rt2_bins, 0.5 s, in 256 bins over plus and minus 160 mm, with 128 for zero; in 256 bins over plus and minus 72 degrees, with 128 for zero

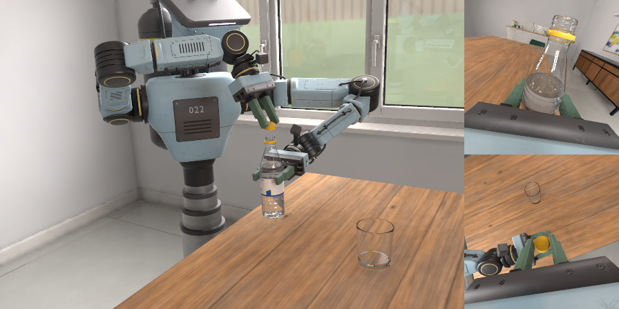R 422 143 1062, 42 29 -86, 56 -83 0, 31. L 433 131 920, 66 -73 -14, -74 -67 -1, 56. Camera 1469 -148 1295, -94 17 -28, 20 98 -6

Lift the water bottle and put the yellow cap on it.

0 129 131 122 127 129 128 196 128 128 128 128 128 128 137
